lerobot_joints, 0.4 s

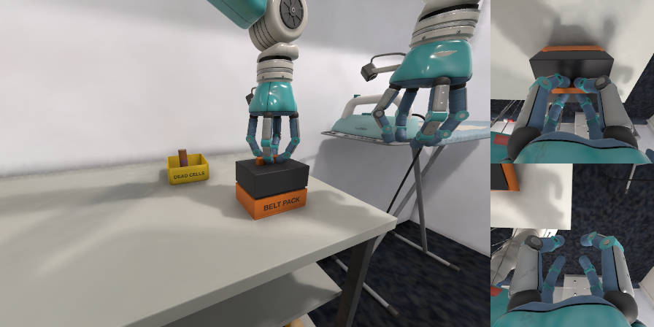R joints 85 61 -63 103 -83 96 -14, 472 -228 137, 1 1 -100, -26 -97 -1, 37, tips 0 -25 123, 25 0 123, 0 25 123, -25 0 123. L joints 121 18 -114 70 -44 66 41, 488 -13 94, -5 -1 -100, 96 -28 -4, 14, tips 0 13 121, 14 0 122, 0 -14 122, -14 0 122. Torso joints 330. Base. Head 5 18. Camera 171 8 184, 95 8 -31, 9 -100 0
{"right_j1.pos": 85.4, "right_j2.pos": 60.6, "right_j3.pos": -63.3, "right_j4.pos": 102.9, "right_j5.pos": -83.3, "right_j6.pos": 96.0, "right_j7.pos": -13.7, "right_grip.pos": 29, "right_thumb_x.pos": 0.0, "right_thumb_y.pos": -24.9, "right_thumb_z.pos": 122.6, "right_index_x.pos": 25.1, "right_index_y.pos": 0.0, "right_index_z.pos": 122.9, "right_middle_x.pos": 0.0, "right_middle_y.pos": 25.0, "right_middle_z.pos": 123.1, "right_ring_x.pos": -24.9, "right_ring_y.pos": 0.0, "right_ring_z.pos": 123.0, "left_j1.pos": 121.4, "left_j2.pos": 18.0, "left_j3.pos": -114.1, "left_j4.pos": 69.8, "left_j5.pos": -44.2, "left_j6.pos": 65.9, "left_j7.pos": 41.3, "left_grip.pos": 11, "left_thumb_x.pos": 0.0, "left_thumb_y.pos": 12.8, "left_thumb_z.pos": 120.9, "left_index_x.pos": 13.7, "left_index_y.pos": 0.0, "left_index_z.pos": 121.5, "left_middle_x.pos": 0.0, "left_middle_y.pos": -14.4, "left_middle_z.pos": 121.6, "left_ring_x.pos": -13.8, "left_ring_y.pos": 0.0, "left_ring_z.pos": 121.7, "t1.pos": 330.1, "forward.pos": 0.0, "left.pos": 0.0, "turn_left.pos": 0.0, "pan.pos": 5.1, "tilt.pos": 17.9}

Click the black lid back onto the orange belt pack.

{"right_j1.pos": 85.3, "right_j2.pos": 60.5, "right_j3.pos": -63.3, "right_j4.pos": 102.7, "right_j5.pos": -83.3, "right_j6.pos": 96.0, "right_j7.pos": -13.9, "right_grip.pos": 29, "right_thumb_x.pos": 0.0, "right_thumb_y.pos": -25.0, "right_thumb_z.pos": 122.6, "right_index_x.pos": 25.4, "right_index_y.pos": 0.0, "right_index_z.pos": 122.7, "right_middle_x.pos": 0.0, "right_middle_y.pos": 24.7, "right_middle_z.pos": 123.2, "right_ring_x.pos": -24.5, "right_ring_y.pos": 0.0, "right_ring_z.pos": 123.0, "left_j1.pos": 120.5, "left_j2.pos": 17.5, "left_j3.pos": -114.5, "left_j4.pos": 69.8, "left_j5.pos": -44.9, "left_j6.pos": 64.7, "left_j7.pos": 41.7, "left_grip.pos": 0, "left_thumb_x.pos": 0.0, "left_thumb_y.pos": -12.3, "left_thumb_z.pos": 101.9, "left_index_x.pos": -23.3, "left_index_y.pos": 0.0, "left_index_z.pos": 87.5, "left_middle_x.pos": 0.0, "left_middle_y.pos": 23.5, "left_middle_z.pos": 87.3, "left_ring_x.pos": 24.1, "left_ring_y.pos": 0.0, "left_ring_z.pos": 87.7, "t1.pos": 330.0, "forward.pos": 0.0, "left.pos": 0.0, "turn_left.pos": 0.0, "pan.pos": 5.0, "tilt.pos": 17.9}
